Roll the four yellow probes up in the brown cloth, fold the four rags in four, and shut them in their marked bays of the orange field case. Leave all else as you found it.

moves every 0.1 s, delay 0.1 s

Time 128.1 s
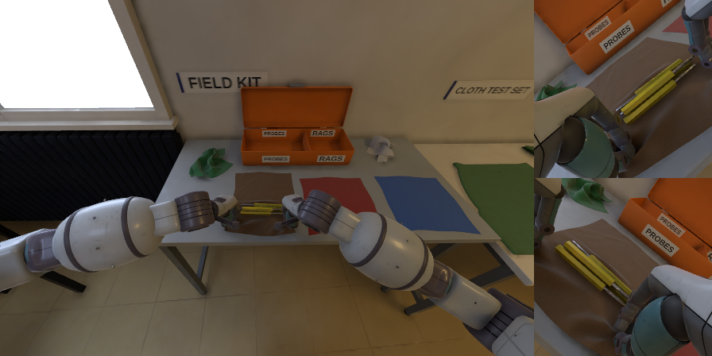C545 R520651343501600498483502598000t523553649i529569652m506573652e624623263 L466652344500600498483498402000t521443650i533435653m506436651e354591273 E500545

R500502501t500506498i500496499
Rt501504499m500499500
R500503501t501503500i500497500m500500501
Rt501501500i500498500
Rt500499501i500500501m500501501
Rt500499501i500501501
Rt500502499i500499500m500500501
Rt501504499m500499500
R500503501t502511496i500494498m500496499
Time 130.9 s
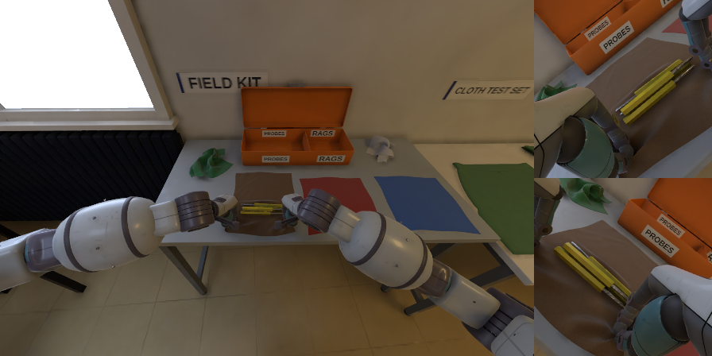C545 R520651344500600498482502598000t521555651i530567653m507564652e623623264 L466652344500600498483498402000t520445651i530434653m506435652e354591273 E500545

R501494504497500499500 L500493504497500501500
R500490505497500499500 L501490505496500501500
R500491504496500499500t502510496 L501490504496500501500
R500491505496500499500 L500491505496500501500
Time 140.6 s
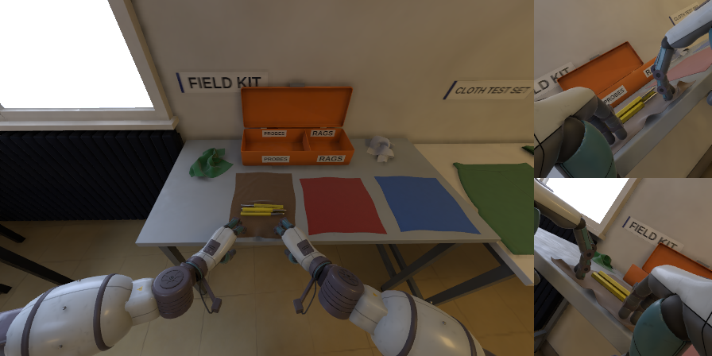C545 R514657329478585548464447577055t522523653i530597655m506599654e636625223 L472658329523585548464553423060t522479653i530401655m506396654e345599242 E500545

R499499498t500501500i500496500m500497500 L501500498t500497500i500505500
Rt500502500i500495500m500495500 L501499499t500497500i500506500
R499499498i500495500 L501499498t500497500i500506500
Rt500503500i500495500m500495500 Li500506500
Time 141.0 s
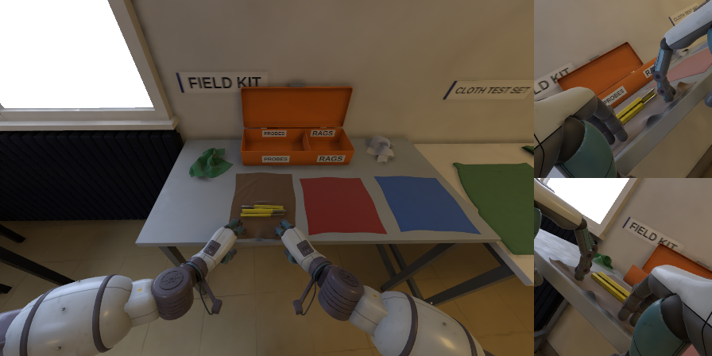C545 R514656328478585548464447577049t522525653i530593655m506595654e636626223 L473658328523585548464553423055t522476653i529405655m506396654e345599242 E500545

R499500498t500503500i500494500m500495500 L501500498t500497500i500507499
R499500498t500503500m500495500 L501500498i500507499
R499500498t500503500i500495500m500495500 L501500498t499497500i500507500
R499500498t500503500m500495500 L501500498t499497500
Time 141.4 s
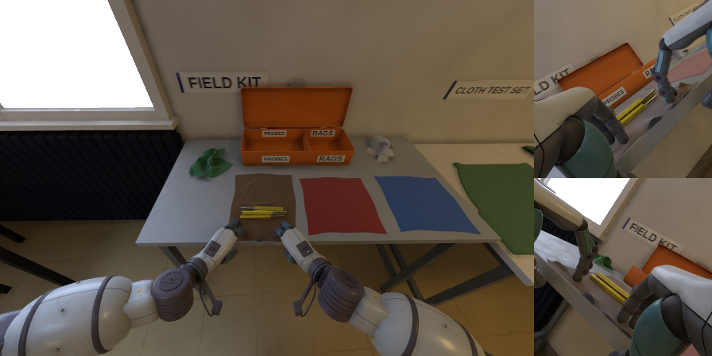C545 R513656327478585548464447577041t522528653i530588655m506591655e635626222 L473657328523585548464553423049t522472653i529410655m506396654e345599241 E500545

Rt500503501i500495500m500494500 L501500498t500497500i500506500
R499500498t500503500m500494499 L501500498t500497500i500502499
Rt499504500i500495499m500494499 Lt500497500
R499500498t500505499i500494499m500497499 L501500499t500497500
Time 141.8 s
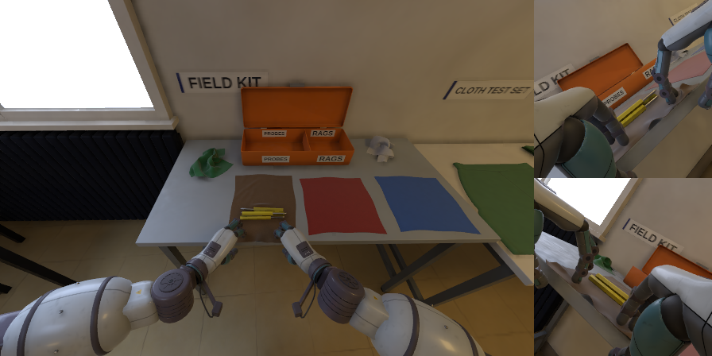C545 R513655327478585548464447577034t522531653i529585655m506587655e635626222 L473657327523585548464553423045t521469653i529412655m506396654e345599241 E500545

Rt500510498i500492498m500496499 L501499498t500497500
R499500498t500501500i500497500m500497500 Lt500497500
Rt500500501i501500500m500496500 L500499499t500497500
Rt500499500i500499500m500499500 Lt500498499i500502500m500502500
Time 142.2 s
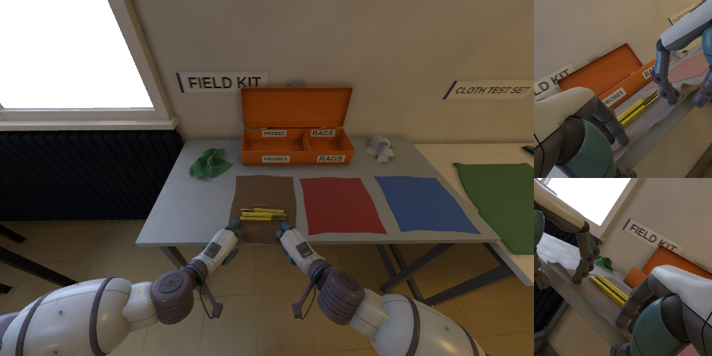C545 R513655326478585548464447577024t522537653i529581655m506583654e635626222 L474656326522585548464553423041t522466653i529412654m506396654e345599241 E500545

Rt501510498i500492498m500496499 Lt501492498i500507499m500504500
Rt499500500i500498500m500497500 Lt499500500i500502500m500502500
Rt500502500i500498500m500498500 Lt499501501i501503500m500504500
Rt500501500i500497500m500498500 Li501503501m500507500
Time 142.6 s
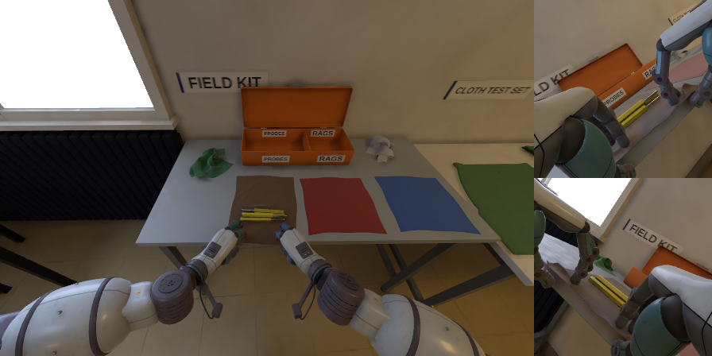C545 R513655326478585548464447577019t522540652i530579654m506582654e635626222 L474656326522585548464553423034t522462653i529416654m506399655e345599241 E500545

Rt500497501i500501500 Lm500510500
Rm500497500 Li500504500m500511500
Lm500511500
Rm500496500 Lm500511500
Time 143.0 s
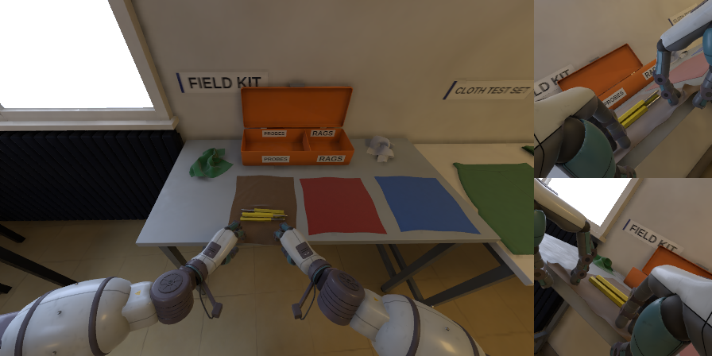C545 R513655326478585548464447577022t521538653i530580654m506582655e635626222 L474656326523585548464553423029t521464653i530418655m506411655e345599241 E500545

Lt501494498i500507498m500500499
Rm500496499 Lt501485496i499513497m500502498
Rm500496499 Lt502480494i499515496m500504498
Rm500495498 Lt501490497i500511497m500502499
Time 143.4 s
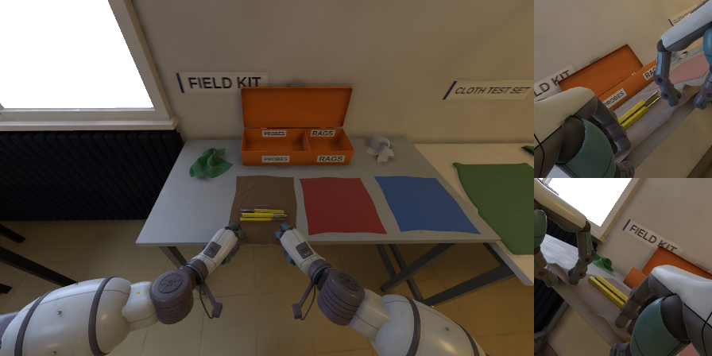C545 R513654326478584549464447577023t521537653i530580654m506581655e635626222 L474656326523584548464554424014t522454651i530422654m506416653e345599241 E500545

Lt500502501i500506499m500500501
L500504499t499509504i500502500m500497501
Lt499508503m500498501
Rm501495499 Lt499503501i500504499m500500501
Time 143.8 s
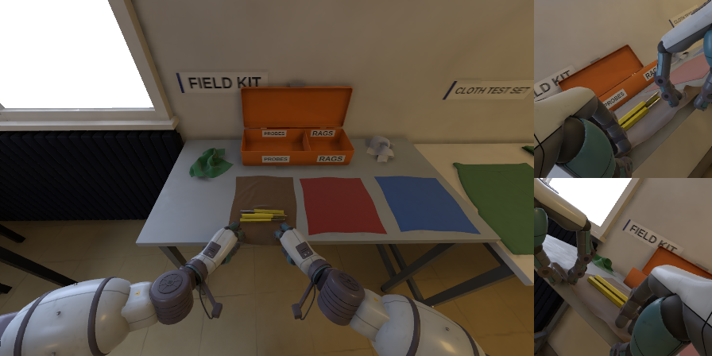C545 R513654326478584549464446577022t521537653i530580654m505580654e635626222 L474655326523584549464554424013t522453651i530424654m506416654e345599241 E500545

Lt500502500i500504499m500501500
Lt500502501i500503500
Rt500498500i500501500m500497499
R500502500 L500503501t500505501i501500500m500501500
R500501501t500497500i500503500m500499499 L500502501t500508501i500496500
R500499501t500497500i500503500m500501499 L500500501t500510501i500493500m500499501
R501498502 L500499502t500505500i500496500m500501501
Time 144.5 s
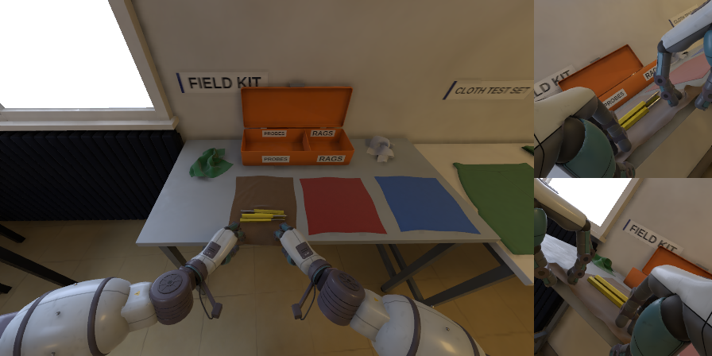C545 R513654326478585549464447577025t521535653i530581654m506580654e635626222 L474655326523585548464553423020t522460653i530422655m506417654e345599241 E500545

R502498503t500495500i500505500m500506500 L499498503t500505500i500495500m500498500
R502499504t500498500i500502500m500505501 L498498504t500502500i500499500m500500499
R502500504t500495500i500504500m500507501 L497499505t500505500i500496500m500496500
R502501504t500498500i500501500m500503501 L498500505t500502500i500499500m500498500
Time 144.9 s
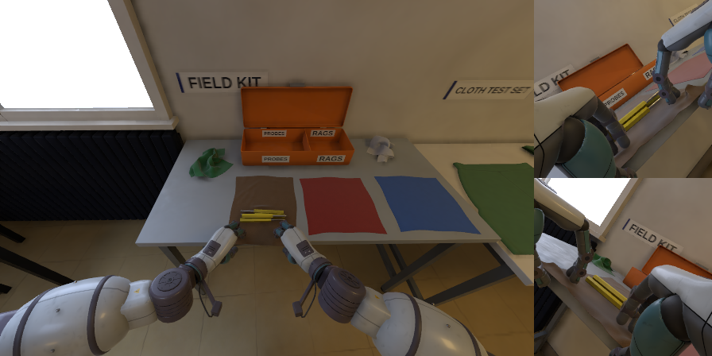C545 R513654327478585548464447577034t521530653i530586654m506584654e636625223 L473655327522585548464553423031t521467653i530416655m506416654e345599241 E500545

R502502504t500495500i500504500m500505500 L498501505t500504500i500496500m500495501
R502502503t500498500i500502500m500501500 Lt500501500i500498500m500499500
R501501502t501496500i500505500m500504500 L498501502t500505500i500495500m500496500
R501500501t501494500i500507500m500506500 L499501501t500507500i500493500m500494500
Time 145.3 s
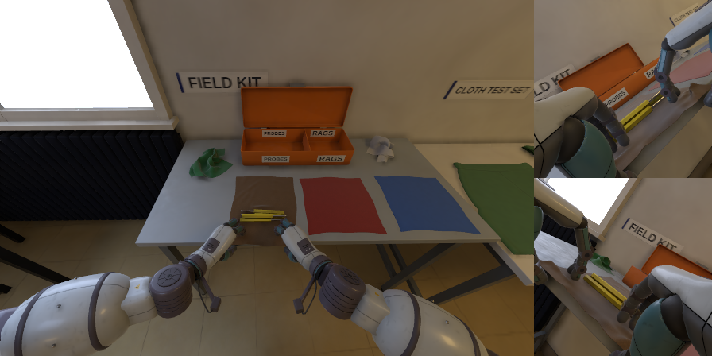C545 R514654328478585548464447577042t521527653i530589654m506589654e636625223 L473655329522585548464553423038t521471653i530413655m506412655e345598242 E500545

R500500501 Lt500508500i500493500m500492500
Rt500496500i500503500
L500500500
hold
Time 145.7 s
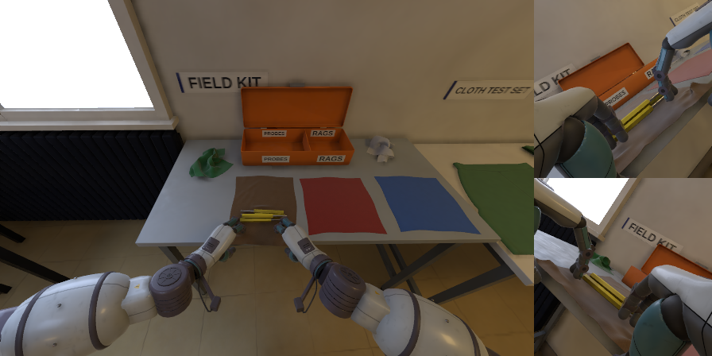C545 R514654329478585548464447577054t522521653i530596655m506595654e636625224 L472655329522585548464553423054t521479653i530405655m506405655e344598242 E500545

hold
R500502500 L500502500
R500503500 L500503500
R500504500 L500504500
R500503500 L500504500
R500503499 L500504500
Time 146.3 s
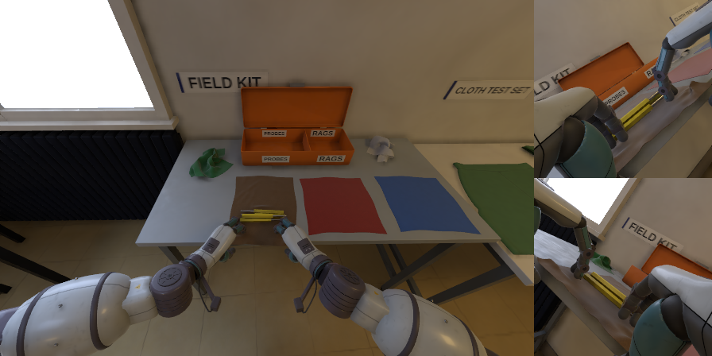C545 R514655329478585548464447577055t521520653i530596655m506595654e636625223 L472656329522585548464553423054t521479653i530405655m506404655e345598242 E500545

R500503500 L500504500
hold
hold
hold
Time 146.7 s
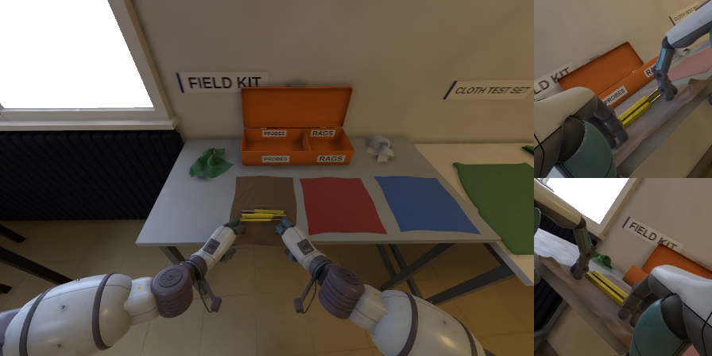C545 R514656329478585548464447577055t521520653i530596655m506595654e635626223 L472657329522585548464553423054t521479653i530405655m506404655e345599241 E500545

R500501498 L500501498
R500501496 L500502496
R500501495 L500502495
R500501494 L500503495
R500501494 L500503495m500502500
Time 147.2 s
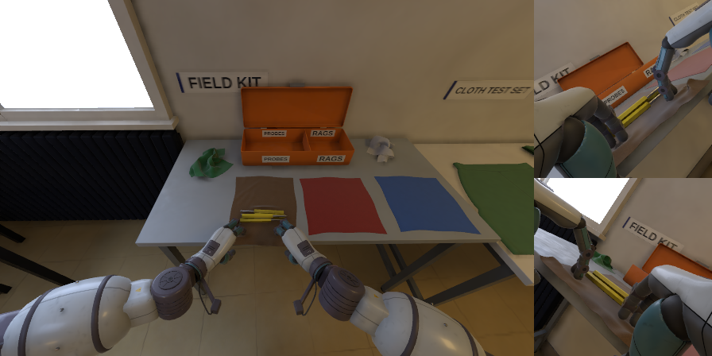C545 R514657328478585548464447577055t521520653i530596655m506596655e636626222 L472658328522585548464553423055t521479653i530404655m506403655e345599241 E500545

R500501495 L500502494
R500501495 L500502494m501504499
R500501495 L500502494i500501499m501505499
R500501494 L500502494
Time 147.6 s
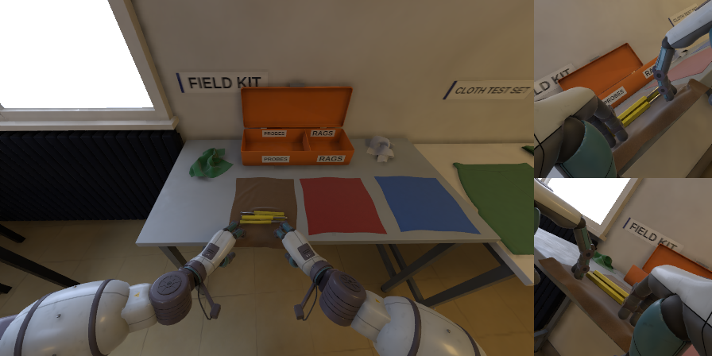C545 R514657326478585548464447577055t521520653i530596655m506597655e636626220 L472658326523584549464554424056t521480653i530404655m506402655e345599239 E500545

R500501495m500498500 L500502494
R500501495499499500500 L500502495m500505500
R500501495 L500502495
R500501495m500497499 L500503495i500500501
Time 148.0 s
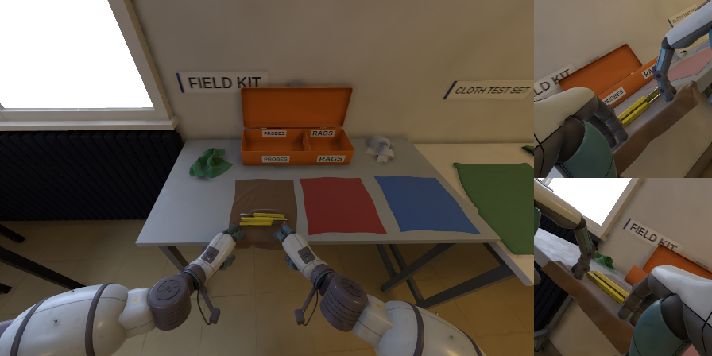C545 R514657323478585548464447577056t521520653i530596655m506597655e636625218 L472658324523584549464554424056t521480653i530405654m506403654e344599238 E500545

R499501494 L499503494m500506499
Rm500496499 L499502495
R500501498
Rm500496500
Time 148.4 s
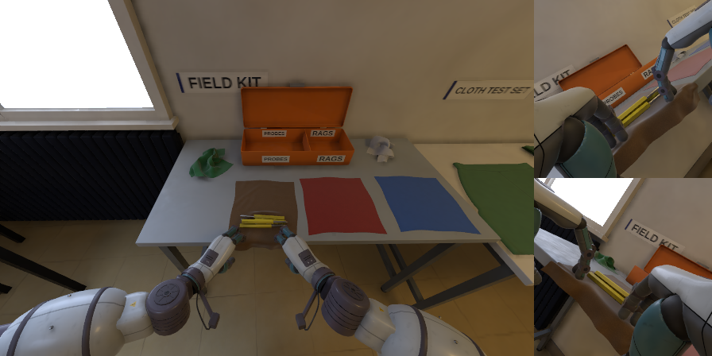C545 R514657321477585548464447577056t521520653i530596655m506597654e637625217 L472658322523584549464554424055t521480653i530404655m506403655e344599237 E500545

R500501500 L500503500m500506499
hold
Rm500496499
hold
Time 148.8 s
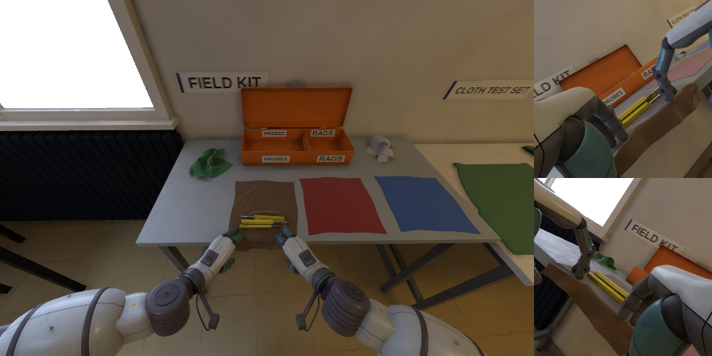C545 R514657321477585548464447577056t521520653i530596655m506597655e637625217 L472658322523584549464554424055t521480653i530404655m506404654e344599237 E500545

Rm500495499
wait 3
R500500500501501500500 L500501500499499499500t500501500i500499500
R500498499502501501500t500498500i500501500m501497500 L500500499501499499500i500498500m499504500
R499496498503500502500 L499498498503500498500t500502500
R500495498505500503500t500499500 L499497498504500497500t500501500
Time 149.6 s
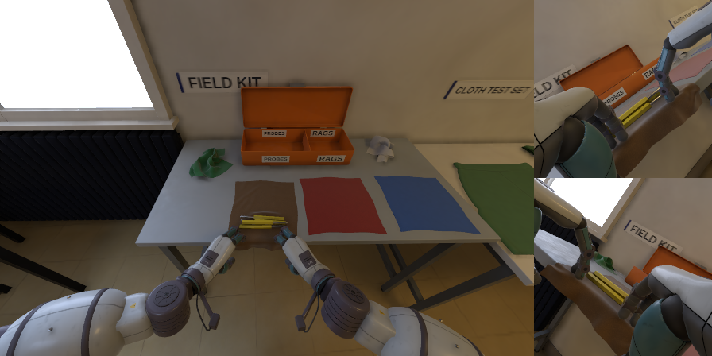C545 R514656321477584549464446576055t521520653i530596655m506594654e636625215 L473657321523584550465555424055t521480653i530404655m506406654e344600236 E500545

R500498499507501503500t500499500i500502500m500504500 L499498499506500497500t500502500i500499500m500497500
R500503499508500504500i500501500 L500502500508499496500t501500500i500500499m501496500
R499504500509500504500t500498500i500502500m499505500 L500505500509499496500t500502500i500498500m501494500
R500506499509500504500t500499500i500501500m499502500e483512468 L500506499509500496500t500501500i500499500m501497500
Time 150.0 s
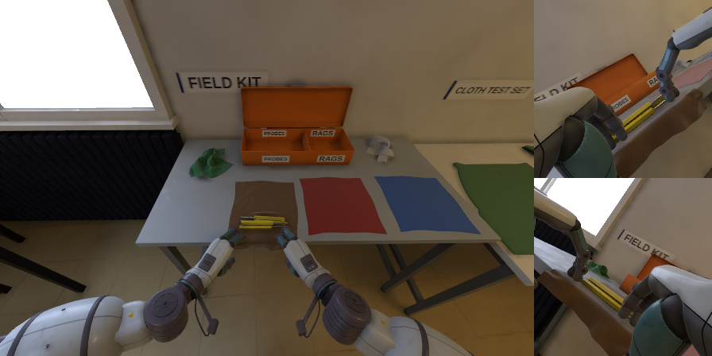C545 R514655321474578556467438571058t521518653i530598654m506597654e634627207 L472657321526578556468562429057t521482653i530403655m505405654e344601232 E500545

R499505499509500504500t500498500i500502500m500502500e477514465 L501504500509500496500t500503500i500498500m500497500
R500506500509500504500e472515461 L501505500508500496500t500501500
R499504501509500505500t500498500i500502500m500502500e461518455 L501505500509500496500t500502500i500498500m500497500
R499505500509500504500e451520450 L499506499509500496500m500499500
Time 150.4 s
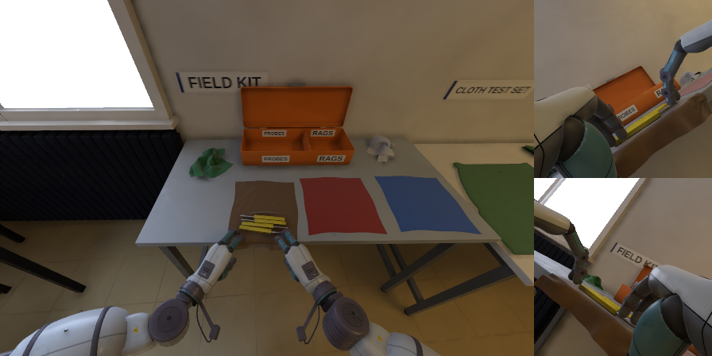C545 R514656321469569566471428563062t521517653i530599654m506599654e625632193 L473658321531570565471572437062t521483653i530401655m506401654e346605228 E500545

R495499502508500504500t500498500i500502500m500502500e435524448 L500504499507500497500t500502500i500498500m500498500
R494496503507500504500e421525448 L500503500505499497500
R498499502506500503500e412520450 L500503501504499498500
R504510498503501501500t500499500m500501500e408512452 L500503500504500498500t500501500i500499500m500499500
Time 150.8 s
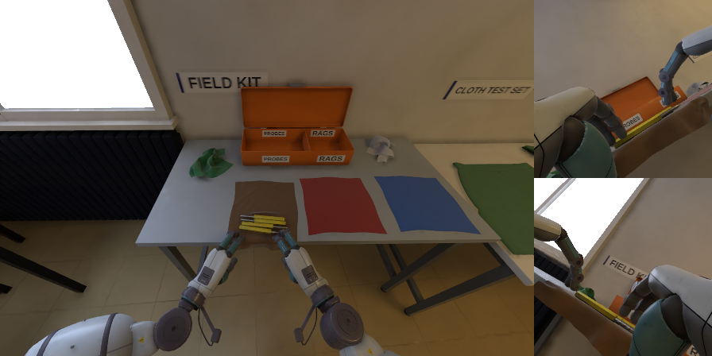C545 R512656322465559573475419554066t521515653i530601654m506601654e601641174 L473659321533561572475579444066t521485653i530399655m506399654e348608225 E500545

R504512498502501501500t500499500i500501500m500501500e404508462 L500503500506500498500t500502500m500499500
R502510498505501502500e405505474 L500505500507500497500
R500503503507500503500t500499500e433504490 L500505503506500497500
R501501509505500503500 L500503509504500498500
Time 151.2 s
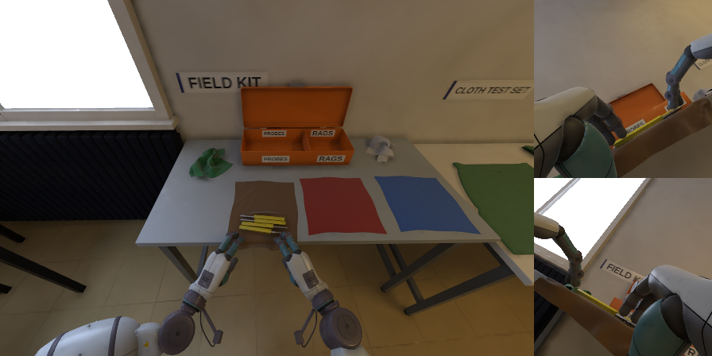C545 R514659321465554576477416549068t521514653i530602654m506602654e564645158 L473660322535554576477584451068t521487653i530398655m506398654e349611225 E500545

R501500514e499506513 L501501513502500499500
R501501515e514507515 L501501514
R501500513e519506515 L501500513
R500500511e518505513 L500501511
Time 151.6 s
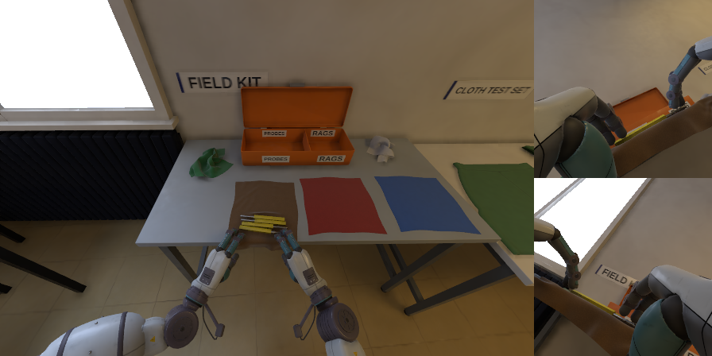C545 R514660326463550578479413546068t521513653i530602654m506602654e559648163 L473661326536551578479586454069t521487653i530398655m506398654e351613227 E500545

R500500508e515503510 L499500508
R500501506e512502507 L499500506
Re508501504
hold
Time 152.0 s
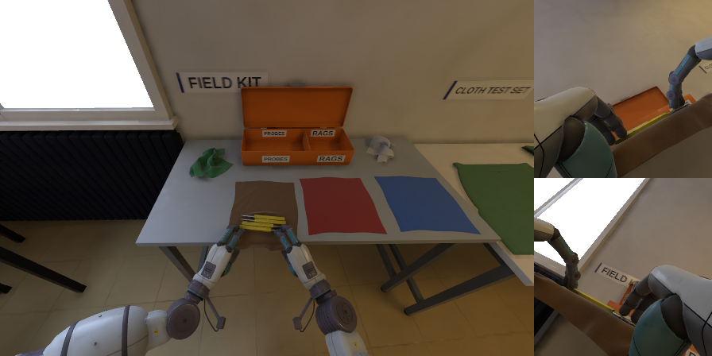C545 R514660330463550578479414546069t521513653i530602654m506603654e564649166 L473661330536551578479586454069t521487653i530398655m506397654e352613228 E500545

hold
Rt500501500i500499500 L500500500t500499500i500501500m500501500
R500499500t500503500i500498500m500499500 L500499500
R500498500t501507500i500496500m500498500 L500498499
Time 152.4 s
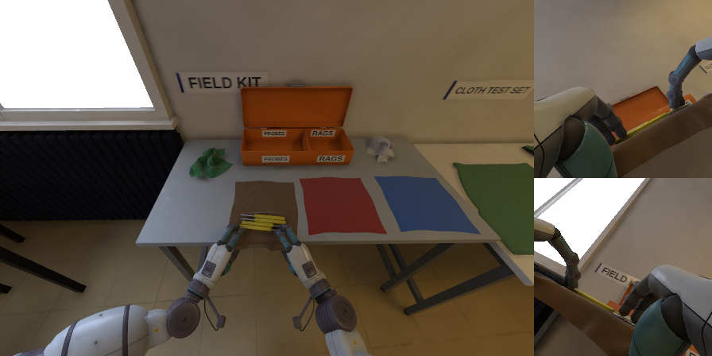C545 R514660330463550578479414546068t521514653i530602654m506603654e565649166 L473661330536551578479586454069t521487653i530398655m506398654e352613228 E500545

R500497499i500496500 L500497499t500499500i500501500
R500497498501501500500t500506499i500495500m500497500 L500497498t501494500i500504500m500502500
R500497498t499498500i499500500 L500497499501500500500t500498500i500502500
R500497498t499498500i499500500m500499500 L499497498t500497500i500502500
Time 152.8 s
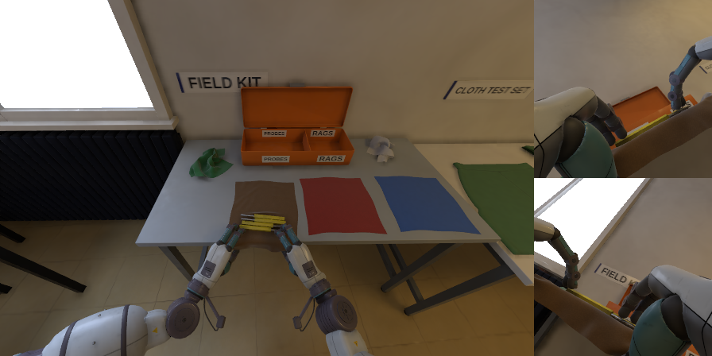C545 R514659329464550579479413545058t522520653i530597654m506601654e565649166 L473660329536551578479586454065t521485653i530400655m506399654e351613228 E500545

R501497499i500501500m500498500 L500497499t500491499i500506499m500504499
R501498498i500499500m500499500 L500497498t500499500i500502500m500502500
R501498498t500502500i500498500m500496500 L500497498t500499500i500501500
R500497497t500504500i500497500m500499500 L499497497
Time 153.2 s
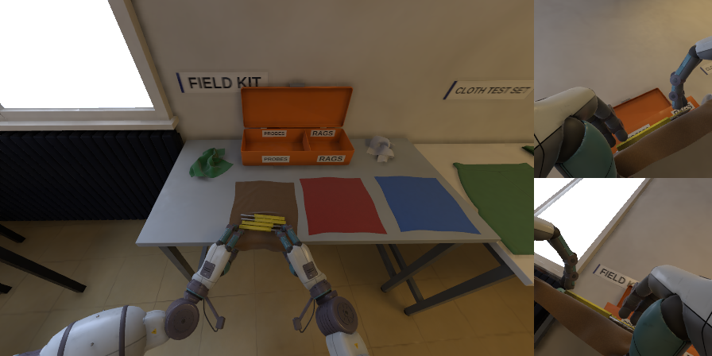C545 R514658329464550579479413545059t521519653i530597655m506598654e565648165 L473659329536550579479587454054t522478653i530405654m506402654e351613227 E500545

R500497497t501500500i501500500 L500498497t500499500i500502500m500504500
R500498497t500502500i500497500m500497500 L500498497t500497500m500501500
R500499497t500502500i500498500m500499500 L500498497t500501500i500500501
R500499497t500509499i500494500m500498500 L499498497t500498500i500502500m500502500
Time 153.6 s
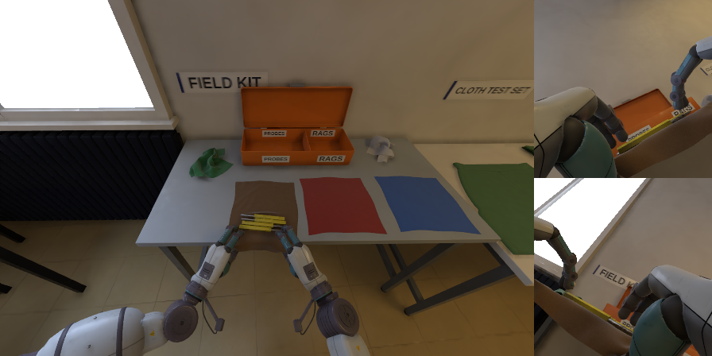C545 R514657328464550579479413545055t522520653i530595655m506596654e565648164 L473658328536550578479587454053t521479653i530405654m506404654e351612227 E500545

R500499497t500501500i500499500m500498500 L499499497t500497500i500504500m500505500
R501498497t500502500i500497500m500495500 L499499497t500495500i500505500
R501498497t500502500i500497500 L500498497t500496500i500504500m500505500
R501498497t500504500i500496500m500495500 L500498497t500497500m500501500
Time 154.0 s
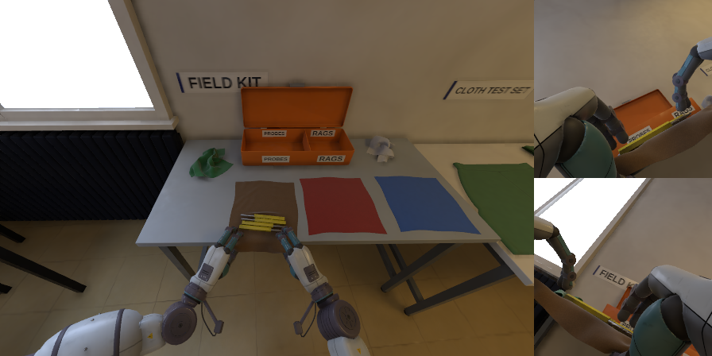C545 R514656326464550579479413545047t521525653i530591655m506593654e566647163 L473657326536550579479587454047t521476653i530409655m506408654e350611226 E500545

R500497498t500504500i500496500m500495500 L500497497t500501500
R500497498t500503500i500496500m500495500 L499497498t500498500i500504500m500503500
R501497498t500503500i500495500m500495500 L499497498t500496500i500505500m500505500
R501497498t500504500i500496500m500496500 L499497498t500495500i500505500m500505500
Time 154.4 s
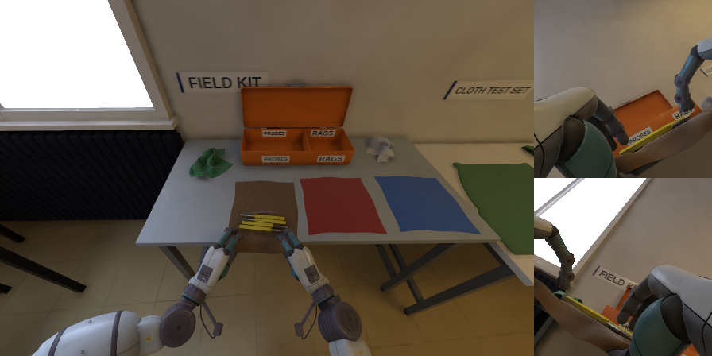C545 R514655325464550579479413545037t522529653i530586655m506586654e566647162 L472656325536550579479587454043t522474653i530412655m506410654e349610226 E500545

R501497499i500495500m500495500 L500497498t500495500i500505500m500505500
R501497499t500504500i500496500m500496500 L500497499t500495500i500505500m500505500
R501498498t499504500i500495500m500495500 L499497499t500496500i500506500m500505500
R501497498t499504500 L499497498t500495500m500505500
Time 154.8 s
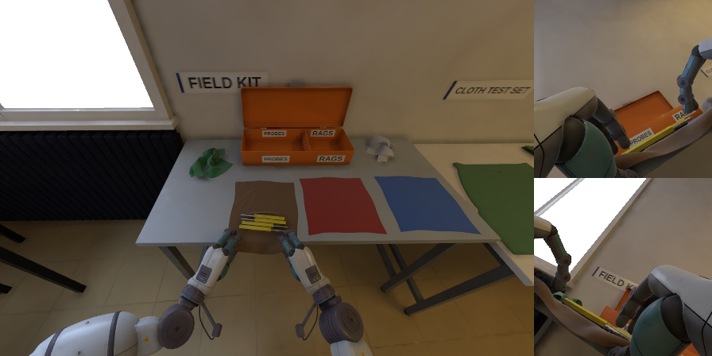C545 R515654325464550579479413545027t522533653i530580655m506580654e568646161 L472655325536550579479587454030t522468653i530419655m506417654e349610225 E500545

Rt500504500 Lt500495500m500504500
Rt500503499i500497499 Lt500499500i500502500m499500500
Rt500499500i501500500 L500500500t500493498i500506498m500502499
Rt500501500i501500500 Lt499498500i500500499m500501500
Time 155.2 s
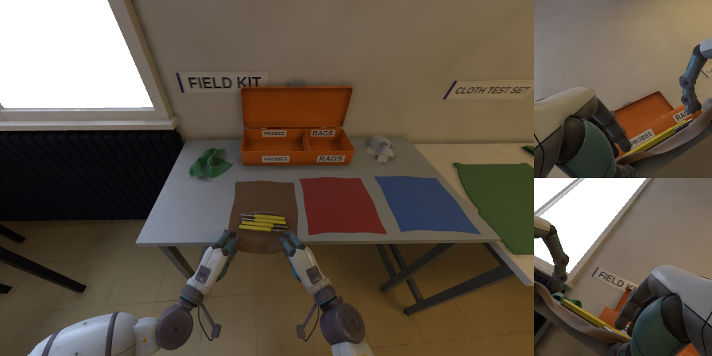C545 R515653324464550579479413545018t521538653i530576654m506577654e569646161 L472654324536550579479587454020t522463653i530423655m506422654e348609225 E500545

Rt501507499i500496499m500498499 Lt500495499i500502499m500502500
Rt501514497i499492498m500496499 Lt501492498i500505499m500503499
Rt500499500i499502500m500501500 Lt500501500i500498501m500500501
Ri500505501m500502501 Lt499504501
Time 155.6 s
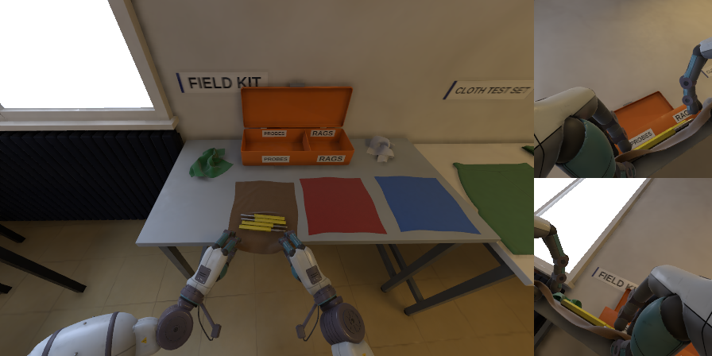C545 R515653324464550579479413545009t522544652i530572653m506575654e569646161 L472654324536550579479587454011t522457652i530427653m506424654e348609225 E500545

Rt499493502 Lm500499501
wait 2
Rt500501500i500501500 Lm500501499
R500499500t500502500i500498500m500498500 L500499500t500499500
R500498499t500505499i500499500m500499500 L500498500t501495499i500503499m500502499
